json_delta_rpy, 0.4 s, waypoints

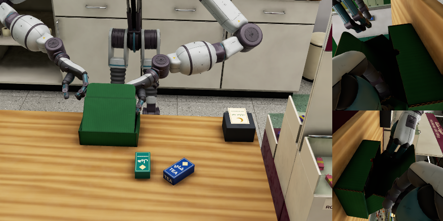R 546 -208 137, 89 -6 -46, 13 98 14, 32, tips 21 32 153, 30 84 154, 6 84 155. L 598 50 105, 91 7 -42, -15 98 -16, 0, tips 21 -49 152, 29 -69 153, 6 -68 153. Base. Camera 2080 186 1152, -82 0 -58, -2 100 2

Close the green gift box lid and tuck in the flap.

{"right": {"position": {"x": -5.0, "y": -8.9, "z": 31.2}, "rotation": {"roll": -0.3, "pitch": 12.1, "yaw": 2.4}, "grip": 0.53, "thumb": {"thumb_x": -0.1, "thumb_y": -17.1, "thumb_z": 0.0}, "index": {"index_x": 0.0, "index_y": 17.5, "index_z": 0.0}, "middle": {"middle_x": 0.0, "middle_y": 17.5, "middle_z": 0.0}}, "left": {"position": {"x": 0.9, "y": 0.5, "z": -2.8}, "rotation": {"roll": 0.2, "pitch": 0.3, "yaw": 0.1}, "thumb": {"thumb_x": 2.0, "thumb_y": -8.0, "thumb_z": -2.0}, "index": {"index_x": 0.0, "index_y": 3.2, "index_z": -1.3}, "middle": {"middle_x": 0.0, "middle_y": 1.8, "middle_z": -1.0}}, "base": {"forward": 0.1, "left": 0.0, "turn_left": 0.0}}
